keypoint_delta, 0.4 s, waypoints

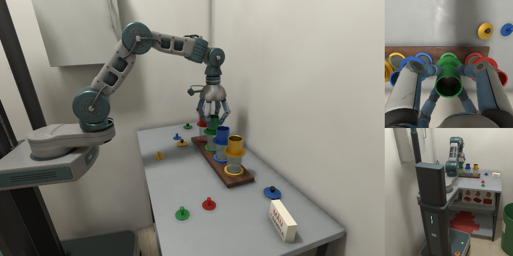R 78 322 844, 0 100 1, 45 0 90, 46, tips 0 -33 157, 32 0 157, 0 33 157, -33 0 157. Camera 486, -1 39 92, 100 3 0

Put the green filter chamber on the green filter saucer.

R499502501508501513495501487t500508497i487500495m499486495r513500495
